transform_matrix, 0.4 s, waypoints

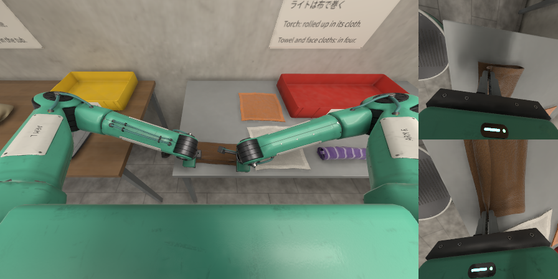R 417 -139 27, 29 -3 -96, 95 -7 29, 4. L 438 75 26, 30 -2 -95, 95 -6 30, 4. Base. Head 0 55. Camera 127 0 626, 57 0 -82, 0 -100 0
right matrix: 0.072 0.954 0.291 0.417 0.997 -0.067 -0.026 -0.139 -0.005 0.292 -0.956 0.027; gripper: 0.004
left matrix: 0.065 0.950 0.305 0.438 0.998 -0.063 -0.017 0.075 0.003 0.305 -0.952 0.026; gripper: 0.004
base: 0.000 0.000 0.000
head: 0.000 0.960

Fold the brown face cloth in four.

right matrix: 0.071 0.989 0.132 0.419 0.997 -0.070 -0.013 -0.139 -0.004 0.133 -0.991 0.025
left matrix: 0.065 0.987 0.147 0.439 0.998 -0.065 -0.004 0.075 0.006 0.147 -0.989 0.026
